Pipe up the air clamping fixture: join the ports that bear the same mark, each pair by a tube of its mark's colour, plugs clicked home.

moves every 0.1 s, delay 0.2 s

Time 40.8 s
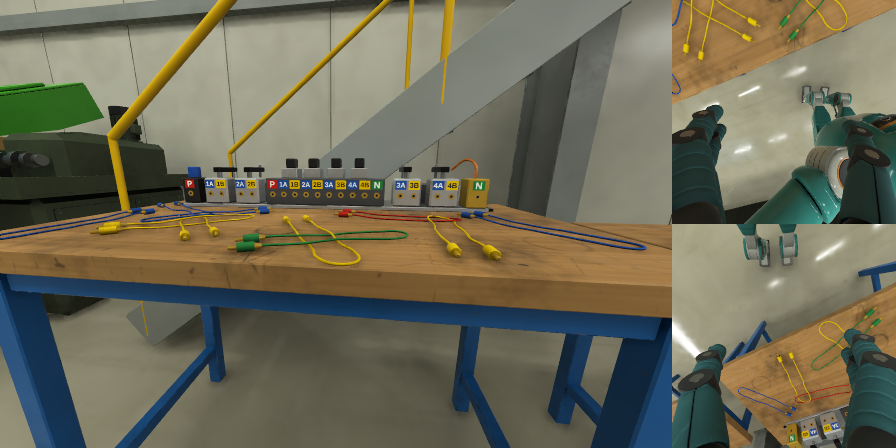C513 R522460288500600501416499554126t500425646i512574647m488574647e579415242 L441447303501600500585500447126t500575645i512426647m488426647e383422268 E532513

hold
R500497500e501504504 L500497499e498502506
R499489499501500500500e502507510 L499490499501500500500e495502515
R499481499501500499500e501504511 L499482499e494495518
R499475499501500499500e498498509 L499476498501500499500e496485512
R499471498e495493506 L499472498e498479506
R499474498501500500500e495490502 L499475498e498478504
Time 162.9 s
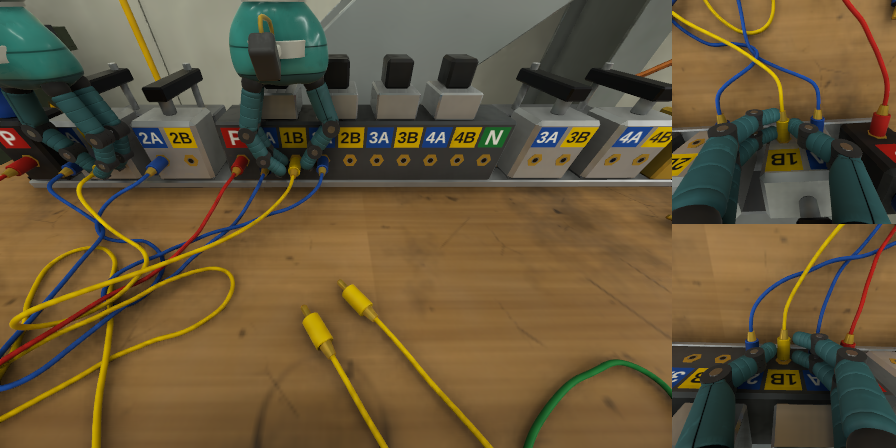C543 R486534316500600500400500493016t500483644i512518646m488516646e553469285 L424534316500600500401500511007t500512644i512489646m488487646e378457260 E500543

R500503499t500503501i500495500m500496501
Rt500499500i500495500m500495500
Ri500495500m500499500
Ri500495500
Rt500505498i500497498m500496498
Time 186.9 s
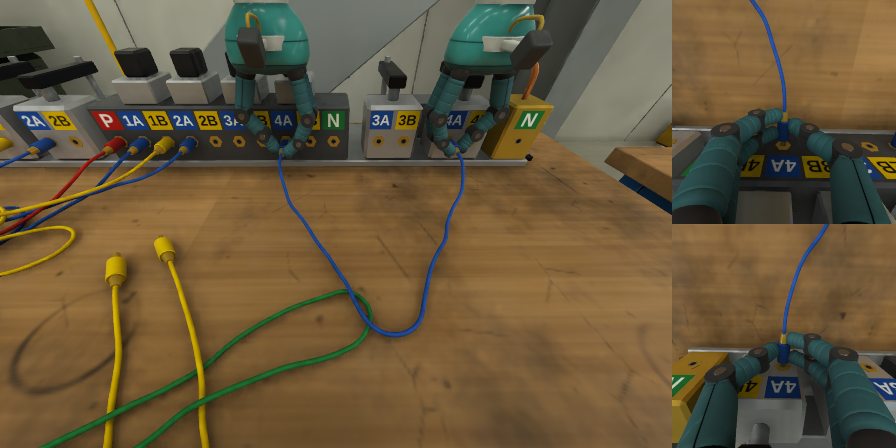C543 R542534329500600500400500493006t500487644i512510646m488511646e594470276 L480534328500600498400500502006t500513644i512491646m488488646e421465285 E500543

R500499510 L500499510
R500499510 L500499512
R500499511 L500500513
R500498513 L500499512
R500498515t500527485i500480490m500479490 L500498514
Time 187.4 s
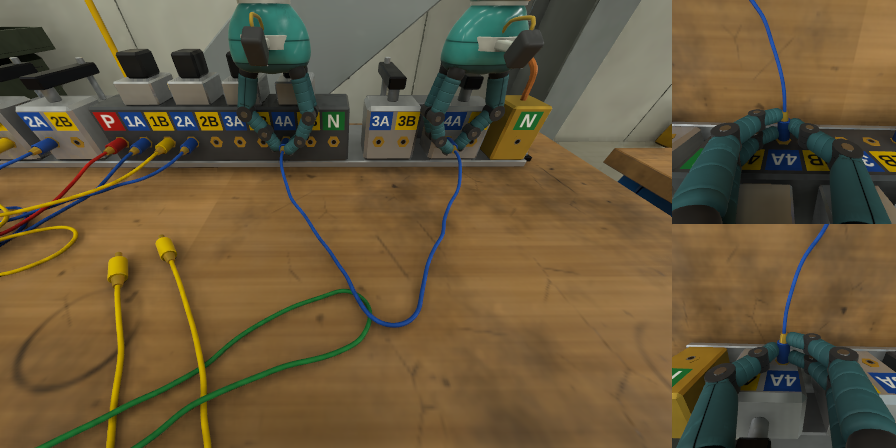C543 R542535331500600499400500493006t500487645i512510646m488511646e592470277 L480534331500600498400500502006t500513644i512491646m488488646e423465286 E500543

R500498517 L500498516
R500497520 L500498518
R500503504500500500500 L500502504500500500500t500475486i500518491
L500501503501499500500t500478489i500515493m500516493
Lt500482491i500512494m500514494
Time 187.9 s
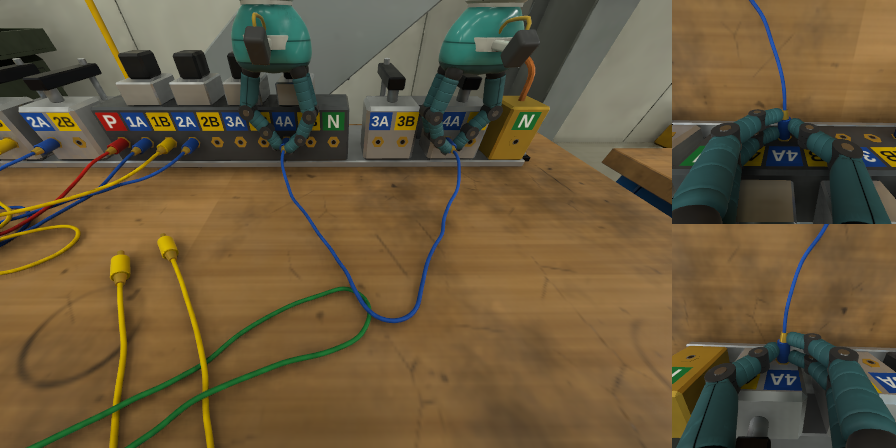C543 R542535333501600498400501492006t500487645i512510646m488511646e590471279 L480534333499600497400500504005t500513644i512491646m488489646e425465287 E500543

L499501505t500486494i500509496m500510496
Lt500490496i500506497m500507497
Lt500494498i500503498m500504498
L500500504t500496499i500502499m500503499
R500502504 L500500503501499499500t500495498i500504499m500504499
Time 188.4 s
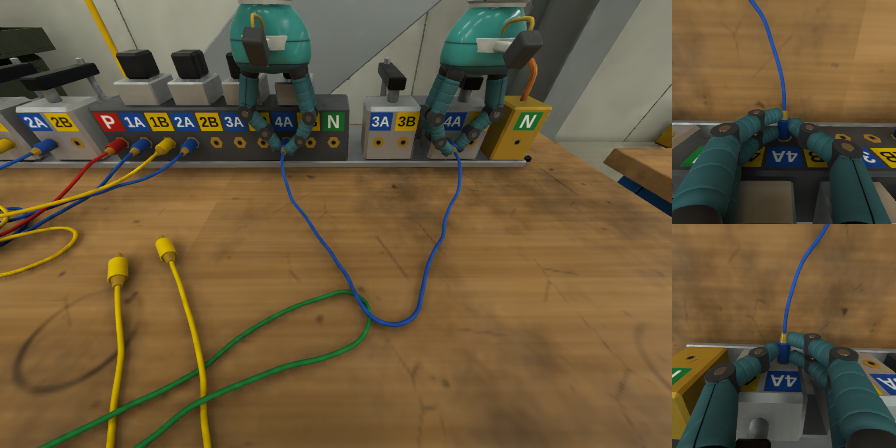C543 R542535331501600498400501492006t500487645i512510646m488511646e591471278 L480534331499600498400500503007t500513645i512490646m488488646e423465286 E500543

R500502503 L500500502t500494498m500505499
L500500502500499500500t500493497m500506498
Lt500492497i500505498
hold
hold
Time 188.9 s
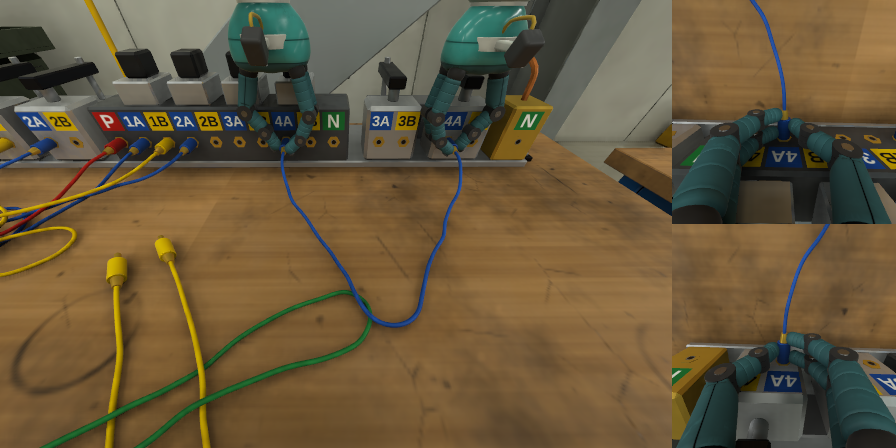C543 R542535331501600498400501492006t500487645i512510646m488511646e592471277 L480534331500600499400500503008t500513645i512490646m488487646e422465286 E500543

R500501501
hold
hold
hold
R500500501
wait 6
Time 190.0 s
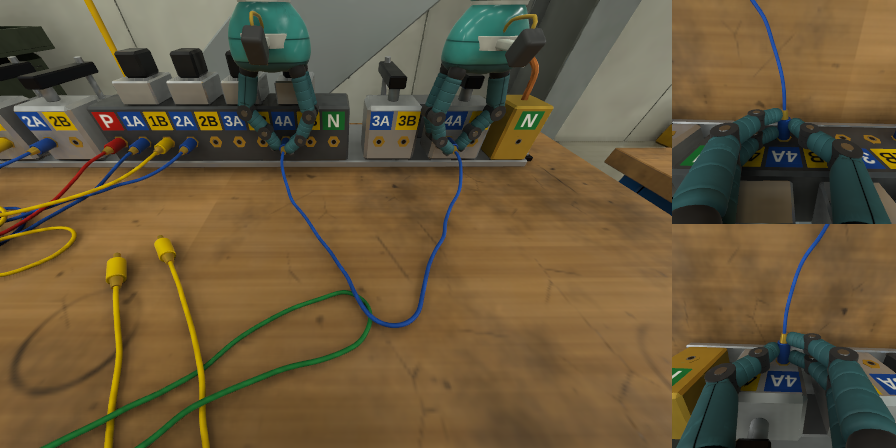C543 R542535331501600499400501493006t500487645i512510646m488511646e592471277 L480534331500600498400500502007t500513645i512490646m488487646e422465286 E500543

hold
Rt500525486i500480490m500480490
Rt500512494i500490496m500490496 Lt500496499i500502499m500503499
Rt500499500i500500501m500500501 Lt500501500i500499500m500499500
Rt500498500i500502500m500501500 Lt500502500i500498500m500498500
Rt500498500i500503500m500503500 Lt500503500i500497500m500497500
Rt500497500i500503499m500504499 Lt500504500i500496500m500496500
hold
Rt500499500i500502500 Lt500501500m500496500
Ri500501500m500502500 Lm500496500
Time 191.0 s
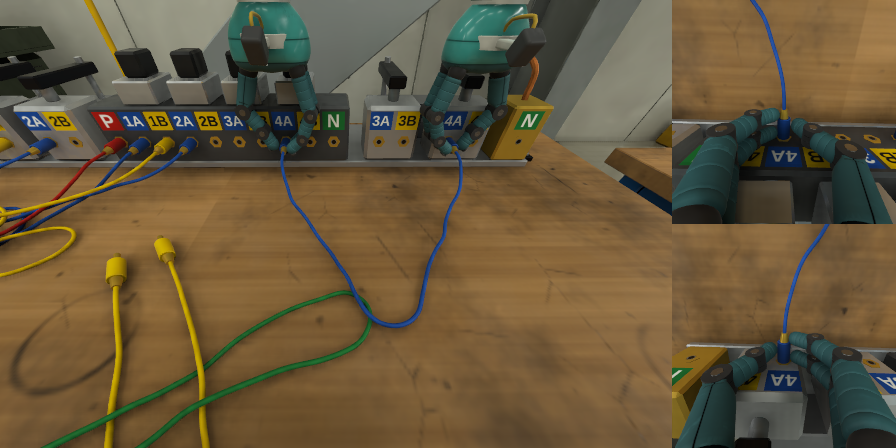C543 R542535331501600499400501493014t500483645i512514646m488515646e592471277 L480534331500600499400500503015t500517645i512486646m488485646e422465285 E500543

R500498500t500501500 L500497501
R500495500 L500493499
R500488497t500497500i500505500m500505500 L500485496t500503500i500495500m500494500
R500481493t500496500m500505500 L500479492
R500473483m500503500 L500473482t500503500m500498500
R499467470 L499468470m500501500
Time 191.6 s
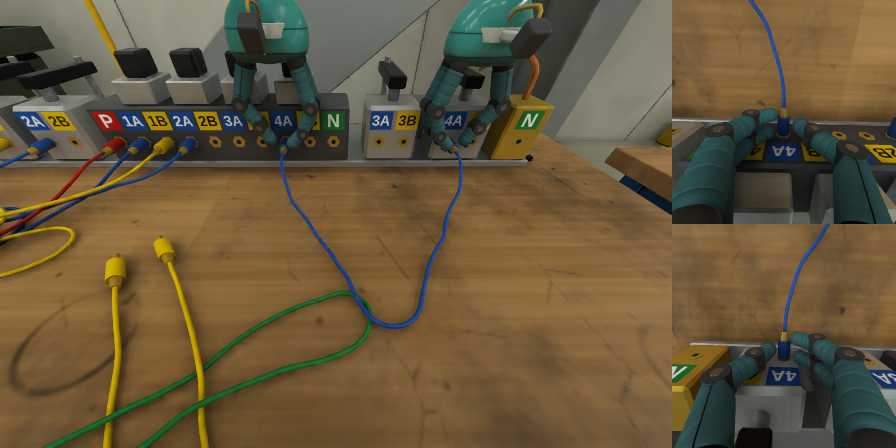C543 R542531330501600499400501493019t500482645i512517646m488519646e593468276 L480529330500600499400500502021t500519645i512483646m488479646e420461285 E500543

R489471461500498500500 L489472461500498500500i500499500
R473483459500495500500 L473484458500495500500e459485484
R460494462499491500500 L459495460500491500500
R452498468499486500500 L452499464499487500500
R450500470500484500500 L450502466499484500500
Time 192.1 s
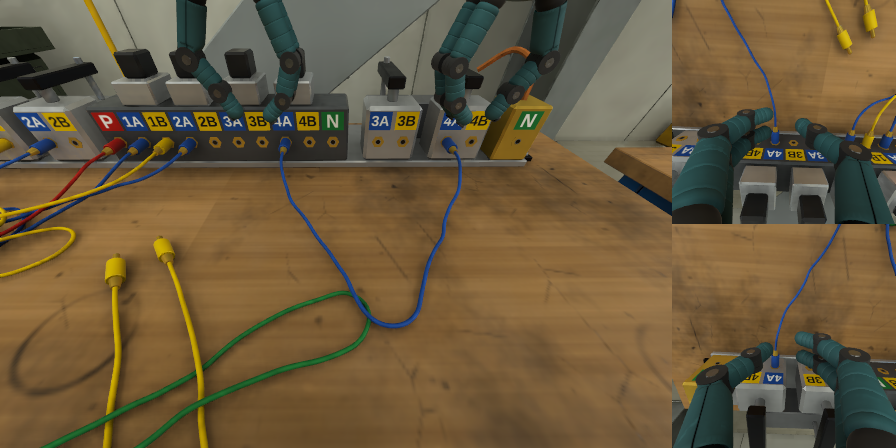C543 R536518314500600499401500489024t500479645i512520646m488521646e598463274 L475517314500600500400500499025t500521645i512480646m488479646e407454281 E500543

R450500470500483501500e466499515 L451501467500484501500
R450500470500483501500 L451501467500484501500
R450499471500483501500 L451502467499483500500
R452500472500483500500 L453501468499484500500
R455500474500485500500 L456501471500485500500
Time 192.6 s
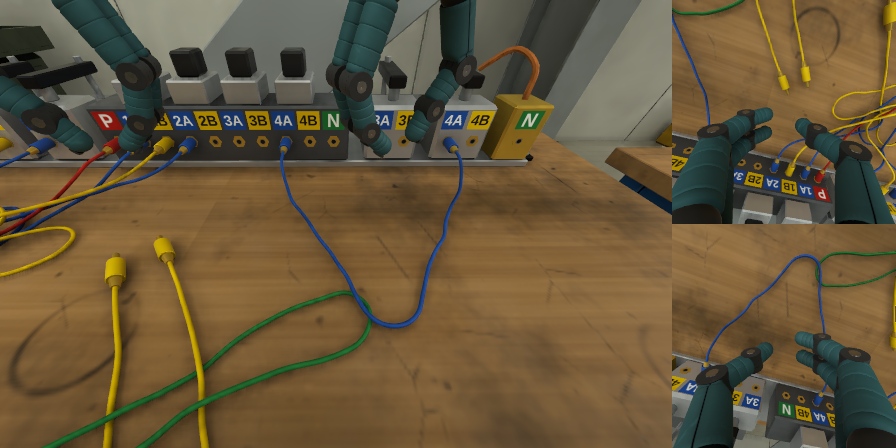C543 R506518296500600500409500458024t500479645i512520646m488521646e577464283 L445517293500600500405500468025t500521645i512480646m488479646e376450257 E500543

R464500479500488501500 L465501477500488500500
R475500485500491501500 L476500483499492500500
R486500492500495501500 L487500491499496501500
hold
hold
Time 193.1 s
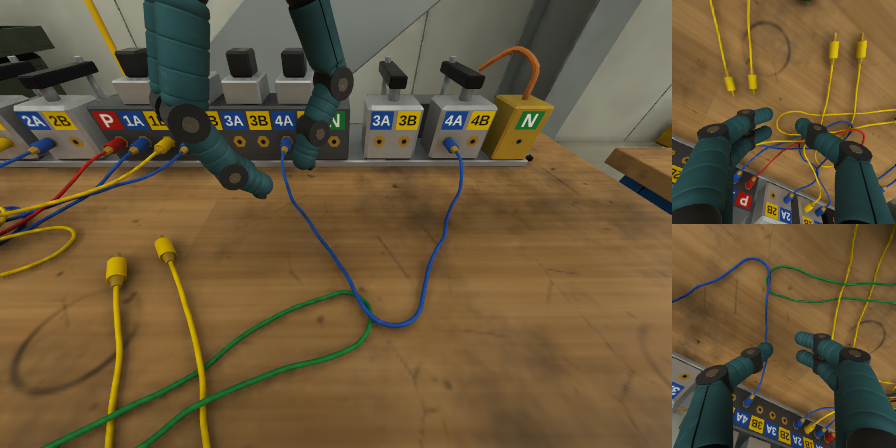C543 R486518285500600500422500438024t500479645i512520646m488521646e560464286 L426517281500600500415500447025t500521645i512480646m488479646e365445238 E500543

R501500500500500500500 L500500500500500500500
hold
R500500500
B500502500
B501507500
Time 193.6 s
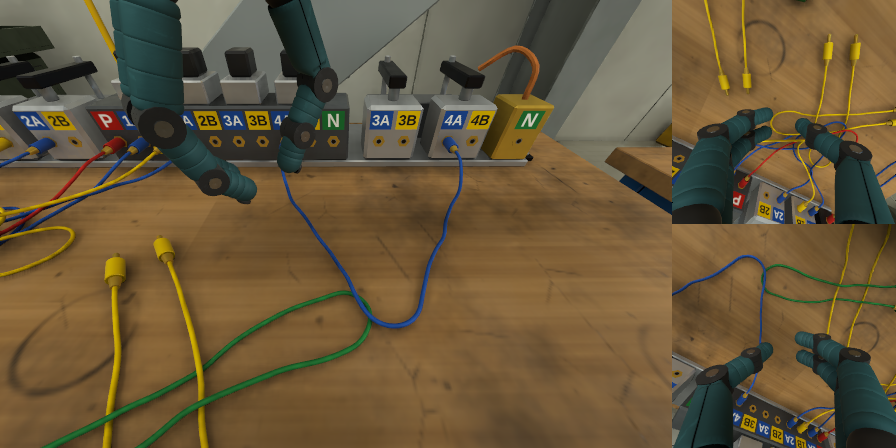C543 R486517284500600500422500437024t500479645i512520646m488521646e560464286 L425517280500600500415500447025t500521645i512480646m488479646e365445238 E500543

B502515500
B503522500
B504527500
B505530500
B505532500
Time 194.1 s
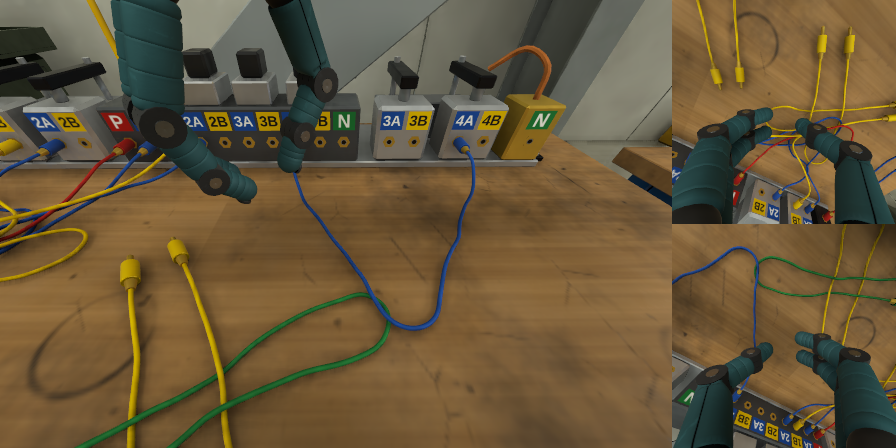C543 R486517284499600500422500437024t500479645i512520646m488521646e560464286 L425517280500600500415500447025t500521645i512480646m488479646e365445238 E500543

B504533500
B504531500
B504528500
B503524500
B502518500
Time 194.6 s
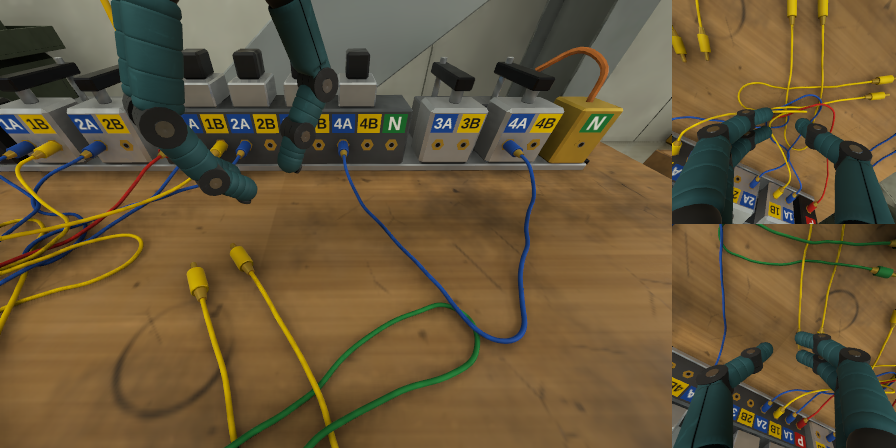C543 R486518284500600500422500437024t500479645i512520646m488521646e561464285 L425517280500600500415500447025t500521645i512480646m488479646e365445238 E500543

B502510500
hold
R502500500
hold
hold
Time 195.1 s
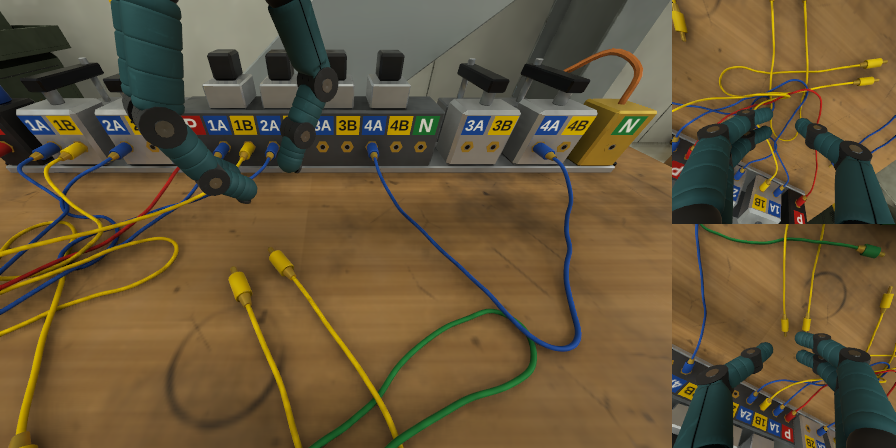C543 R486518284500600500422500437024t500479645i512520646m488521646e561464285 L425517280500600500415500447025t500521645i512480646m488479646e366445238 E500543

hold
hold
hold
R500503500 L501500501
R499518500 L505500506
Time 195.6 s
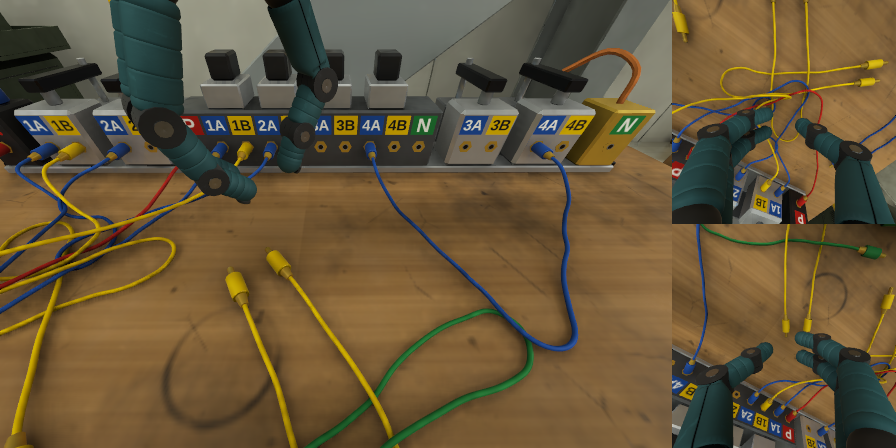C543 R486518284500600500422500437024t500479645i512520646m488521646e560464285 L425517280500600500415500447025t500521645i512480646m488479646e365445238 E500543

R497534500 L509500511
R497538500 L511500513
R498533500 L510500511
R499519499 L505500506
hold
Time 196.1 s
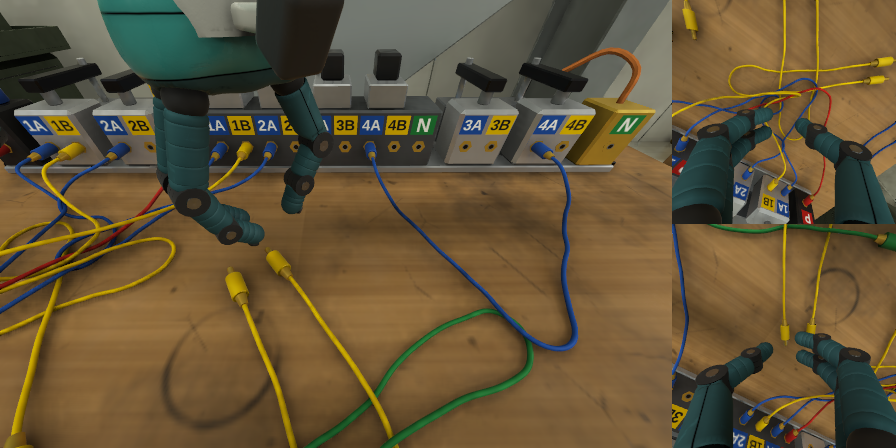C543 R485529284500600500422500437024t500479645i512520646m488521646e560471285 L429517284500600500415500447025t500521645i512480646m488479646e367447243 E500543

L500500500
L500500500
R501501500
R500505500
R500509500
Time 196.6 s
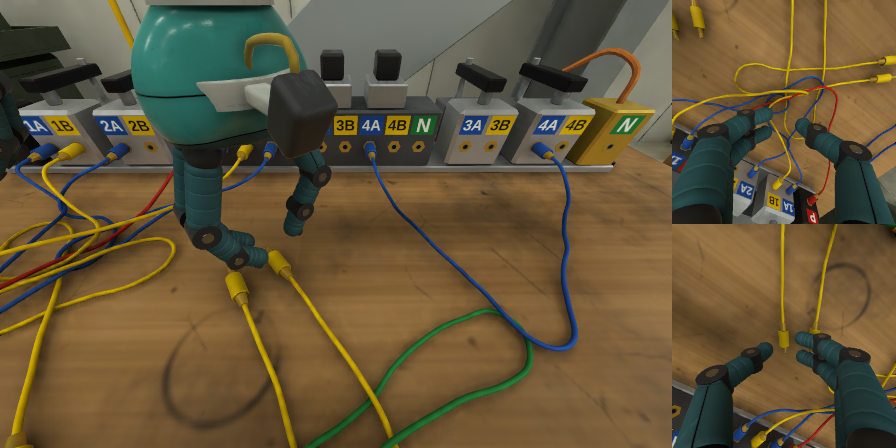C543 R485534284500600500422500437024t500479645i512520646m488521646e559474284 L430517286500600500415500447025t500521645i512480646m488479646e368447245 E500543

R500512499500501500500
R500514499
R500515500
R500513500t500503500i500497500m500497500
R500511500i500496500
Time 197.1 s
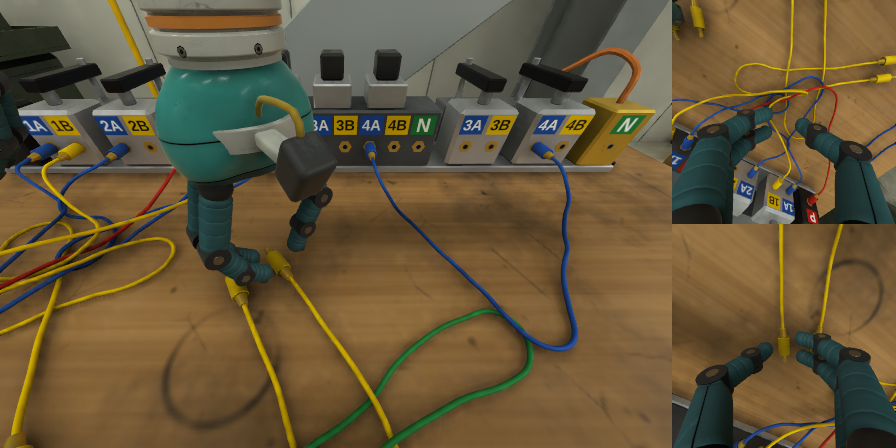C543 R485541284500600500422500438024t500479645i512520646m488521646e559478284 L430517286500600500415500447025t500521645i512480646m488479646e368447245 E500543

R500509500t500504501m500496501
Rt500504500i500496500m500496500
R499504499i500496500m500496500
R499504499t500505500i500496500m500495500
Ri500496500m500496500
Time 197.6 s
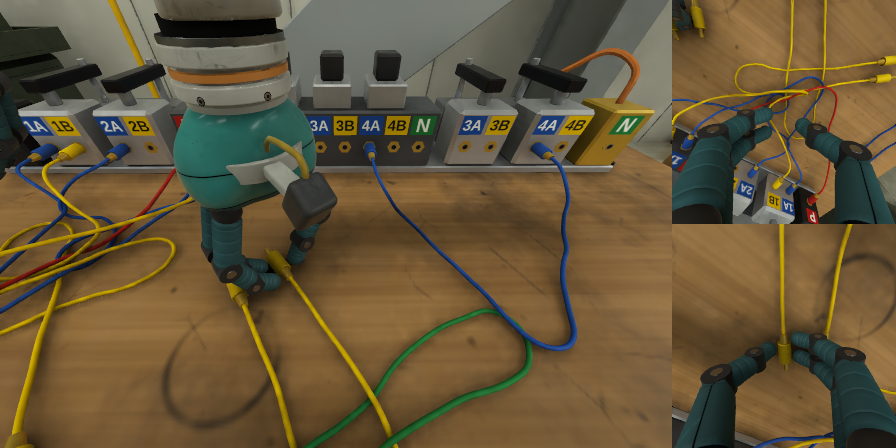C543 R485544284500600501422500438016t500483645i512515646m488517646e559480283 L430517286500600500415500447025t500521645i512480646m488479646e368447245 E500543

Ri500496500m500496500
Rt500501500i500495500m500495500
Rt500505498i500497499m500497499
Rt500516493i500490495m500489495
Rt500527486i500483491m500483491
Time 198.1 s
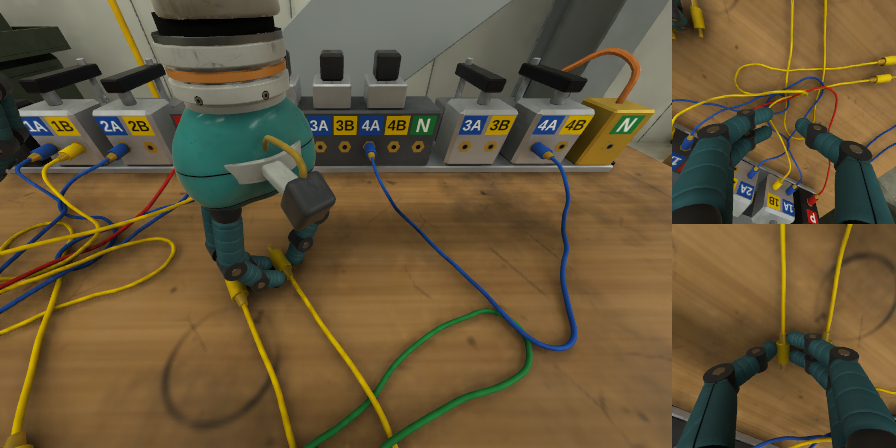C543 R485544284500600501421501438010t500484646i512511647m488512647e559479283 L430517286500600500415500447025t500521645i512480646m488479646e368447245 E500543

R500503499t500529484i500480490m500480490
R500498499
R500493499t500527485 L501500500
R500485500 L510500498
R501479500500501500500 L521501496
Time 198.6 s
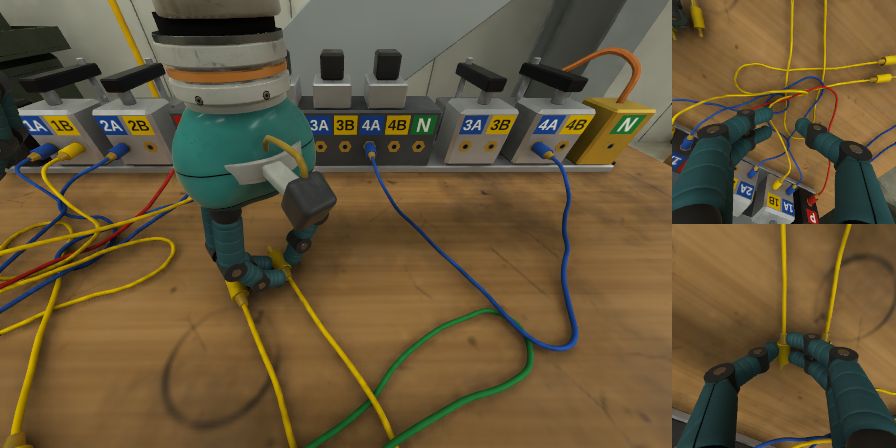C543 R485544284500600500422500438006t500487644i512510646m488511646e559479283 L430517286500600500415500447025t500521645i512480646m488479646e368447245 E500543

R507471500500505500500 L534503494
R516466501500510500500 L544504492
R528471502499516500500 L549504491
R538479502499521499500 L550505491e535509539
R543485501500523499500 L550508491e539509538
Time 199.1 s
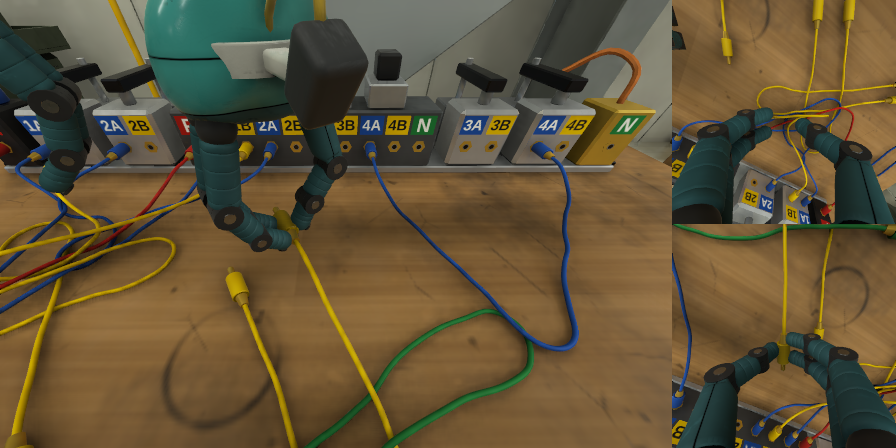C543 R491528284500600500413500450006t500487644i512510646m488511646e566472284 L450519282500600500415500447025t500521645i512480646m488479646e378452260 E500543

R544488501500524500500 L548512491
R542490501500523500500e542491489 L540521492
R538491501500521499500 L531527494
R528493501499516499500 L519526496
R518496500499510500500 L510519498
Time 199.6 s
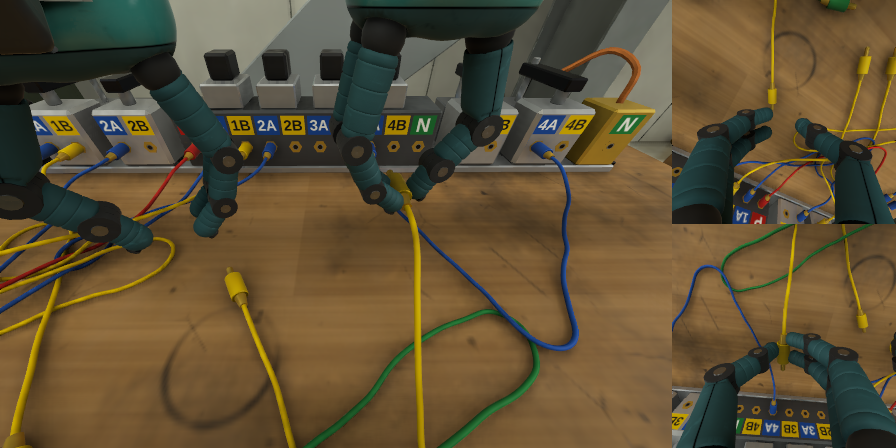C543 R512521284500600501401500488006t500487644i512510646m488511646e585468280 L472526277499600500415499447025t500521645i512480646m488479646e396458275 E500543

R508498501500505500500 L504509500
L501503500
R500500500
hold
L500501499
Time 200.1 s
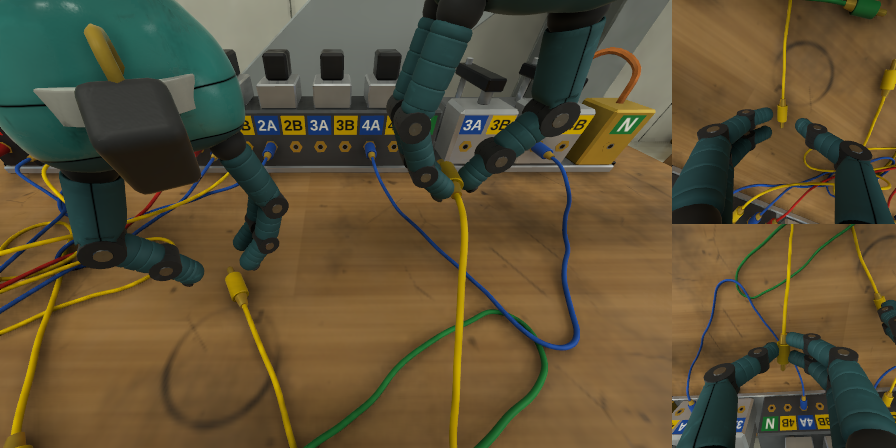C543 R519520285500600500400500502006t500487644i512510646m488511646e594466277 L476533277500600500415500447025t500521645i512480646m488479646e402464278 E500543

L502505499
L503509499
L503513500
L503516500500499500500
L502516500
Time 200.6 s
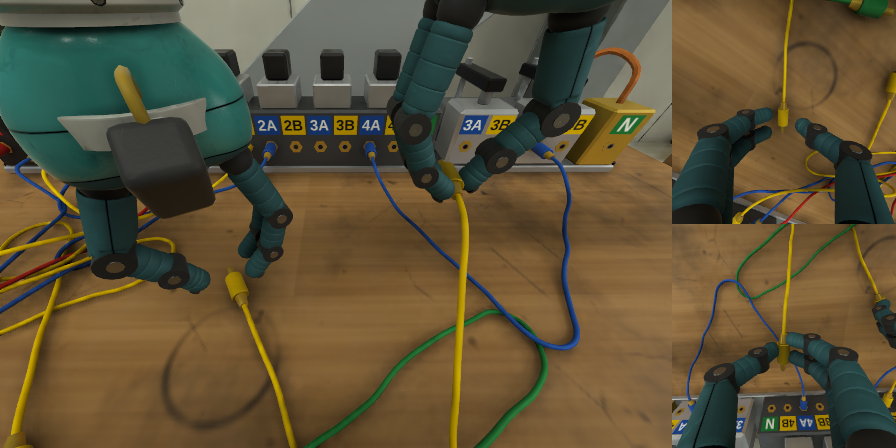C543 R519520284500600500400500501006t500487644i512510646m488511646e594466277 L477537276500600500415500447025t500521645i512480646m488479646e403467279 E500543

L500514500t500496500i500503500m500503500
L500512499i500504500m500504500
L500509500t500496500i500504500
Rt500526486i500480490m500480490 L500505500t500496500i500504500m500504500
Lt500496500i500504500m500504500
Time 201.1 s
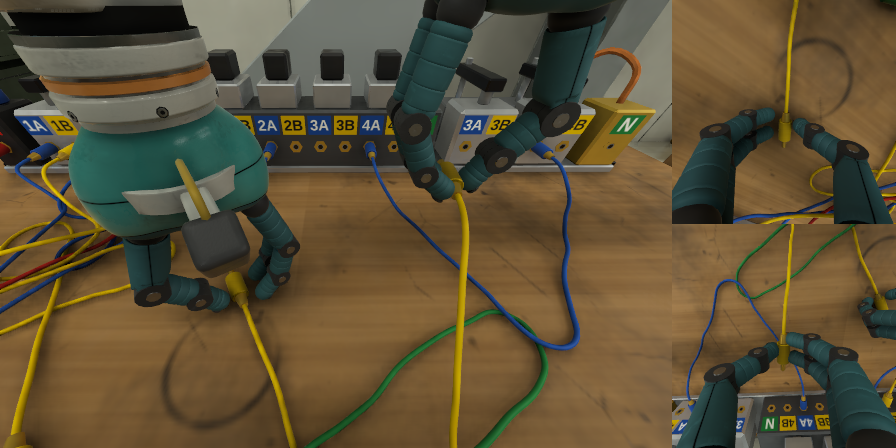C543 R519520284500600500400500501006t500487644i512510646m488511646e594466277 L477544276500600500416500446019t500518645i512483646m488482646e404471279 E500543

Lt500495500i500504500
Lt500495500i500504500m500504500
Lt500495500i500504500m500504500
Lt500499500i500504500m500499500
L501503501i500505500
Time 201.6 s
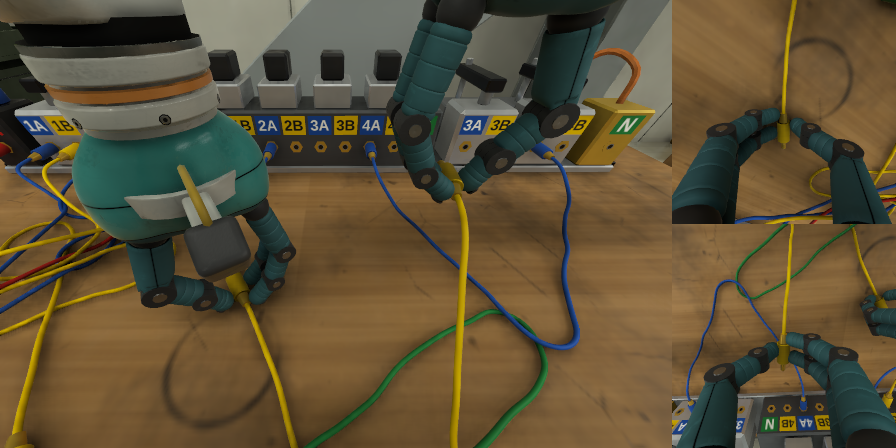C543 R519520284500600500400500501006t500487644i512510646m488511646e594466277 L477544276499600500416499446011t500515646i512488646m488486647e404472279 E500543

Lt500488495i500507497m500508497
Lt500477489i500513493m500517493
Lt500470483i500519490m500523490
L501498501i500519490
R501500501 L500491501
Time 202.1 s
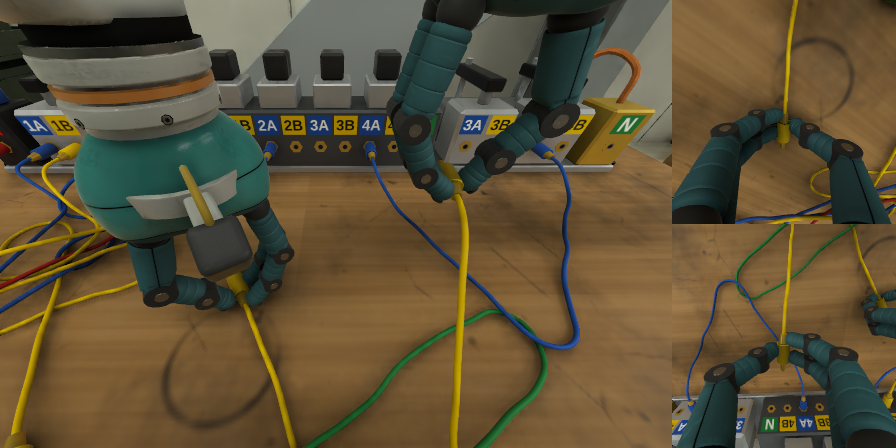C543 R519520284500600500400500501006t500487644i512510646m488511646e594466277 L477544276499600500416499446007t500513645i512491646m488487646e404472279 E500543

R508502506 L500481501
R517505512500499500500 L502473502501501500500
R528509520500498500500 L511464509500506500500
R536512527500497500500 L521459520500513500500
R540513530500497500500 L531470534500521500500
